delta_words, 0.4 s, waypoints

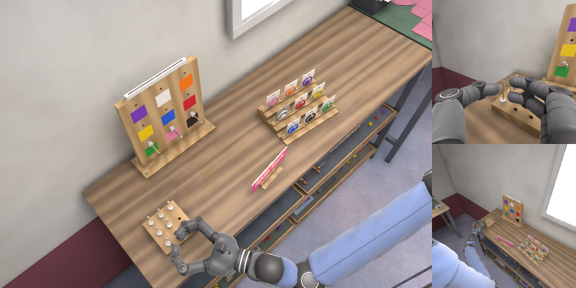R -160 981 336, -95 6 32, 32 0 95, 14, tips 0 -19 158, 15 18 161, -15 18 160. Base. Camera 1069, -4 83 55, 100 5 0

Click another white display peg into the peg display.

R left 26 down 30 away 10 tipaway 0 open 1i500500500m500500500 B500500500
